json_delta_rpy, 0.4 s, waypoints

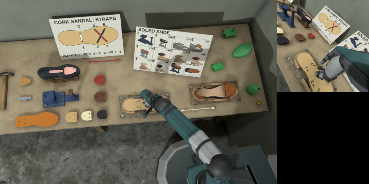R 235 -516 138, 13 8 -99, 9 -99 -7, 17, tips 15 25 125, 15 70 126, 6 43 74. Base. Camera 382 -213 1482, -10 -26 -96, -94 33 0

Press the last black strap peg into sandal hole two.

{"arm": {"position": {"x": 0.0, "y": 0.0, "z": 0.2}, "grip": 0.05, "thumb": {"thumb_x": 0.1, "thumb_y": 8.9, "thumb_z": 0.1}, "index": {"index_x": 0.1, "index_y": -9.3, "index_z": 0.1}, "middle": {"middle_x": 0.0, "middle_y": 0.0, "middle_z": 0.1}}}
